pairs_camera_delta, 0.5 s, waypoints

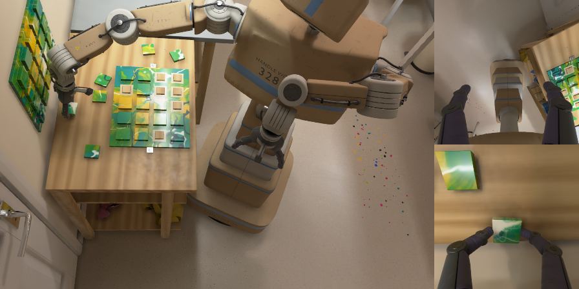R -543 -138 1437, -24 42 87, -4 89 -45, 45, tips 0 -31 146, 0 30 147. L 122 32 1162, -13 43 89, -92 -40 6, 126, tips 0 75 146, 0 -74 147. Base. Camera 1328, 14 -43 -89

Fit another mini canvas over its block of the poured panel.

R: position x=+69 y=-29 z=-1 rotation rx=+5.2 ry=-16.1 rz=-33.0 grip=-14 thumb thumb_x=+0 thumb_y=+12 thumb_z=-3 index index_x=+0 index_y=-17 index_z=-4 | L: position x=+0 y=+0 z=+0
